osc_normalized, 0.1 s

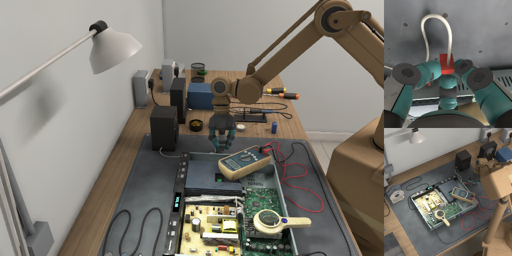R 483 371 830, -26 17 -95, -95 -24 21, 11, tips 0 -20 119, 15 9 122, -9 5 118. Camera -169 1083 1471, 65 -56 -51, -65 -76 0

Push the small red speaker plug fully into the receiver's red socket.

[-0.001, -0.007, -0.036, 0.000, 0.000, 0.000, 1.00, 0.000, 0.000, 0.000, 0.000, 0.000, 0.000, 0.000, 0.000, 0.000]
